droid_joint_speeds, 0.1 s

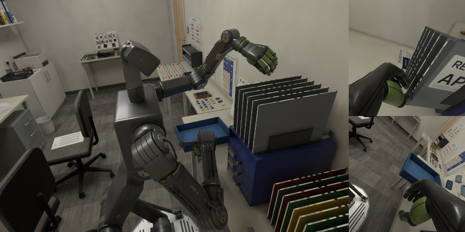R joints 31 22 -58 129 50 -83 -8, 262 34 113, 0 1 -100, 4 100 1, 32, tips 15 23 124, 21 70 126, 4 71 125, -13 71 122, -27 73 109. L joints 87 17 -34 82 78 -79 -40, 569 7 525, 57 -25 -78, 1 95 -30, 18, tips 15 -30 124, 21 -64 125, 4 -63 125, -12 -64 121, -28 -66 109. Torso joints 446. Base. Camera 66 -739 834, 11 86 -50, 98 -18 -10

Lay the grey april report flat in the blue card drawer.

[0.00, 0.00, 0.00, 0.00, 0.00, 0.00, 0.00, 0.67, 0.000, 0.000, 0.000, 0.000, 0.000, 0.000, 0.000, 0.000, 0.000, 0.000, 0.000, 0.000, 0.000, 0.000, 0.000, 0.00, 0.00, 0.00, 0.00, 0.00, 0.00, 0.00, 0.81, 0.000, 0.000, 0.000, 0.000, 0.000, 0.000, 0.000, 0.000, 0.000, 0.000, 0.000, 0.000, 0.000, 0.000, 0.000, 0.000, 0.028, -0.079, 0.00]
